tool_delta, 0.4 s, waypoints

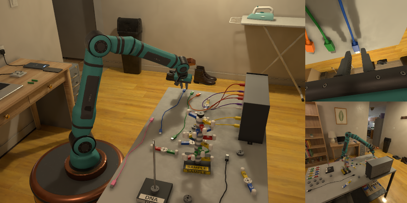R 197 859 1742, 15 90 41, -94 0 34, 24. Base. Camera 897, -1 49 87, 100 2 0

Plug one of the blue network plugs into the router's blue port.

R508501521499501499500 B500500500
